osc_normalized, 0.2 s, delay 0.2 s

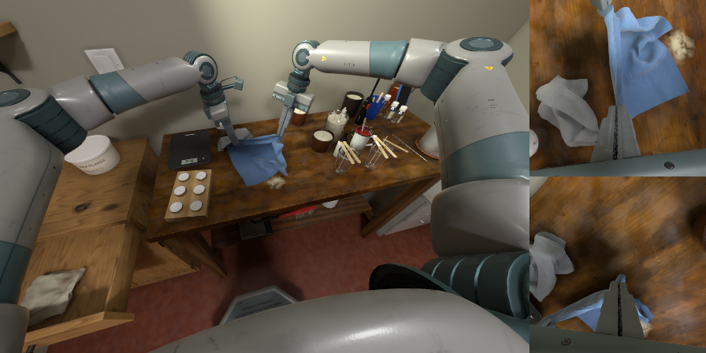R 668 -224 250, 0 23 -97, -66 -73 -17, 2. L 669 -42 243, 0 -22 -97, -100 0 0, 2. Base. Head -14 50. Camera 132 -20 672, 61 -16 -77, -25 -97 0

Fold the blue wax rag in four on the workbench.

[0.015, 0.044, -0.022, 0.008, -0.019, 0.098, 1.00, 0.019, 0.076, -0.018, 0.000, 0.000, 0.000, 1.00, 0.000, 0.000, 0.000, 0.000, 0.000]
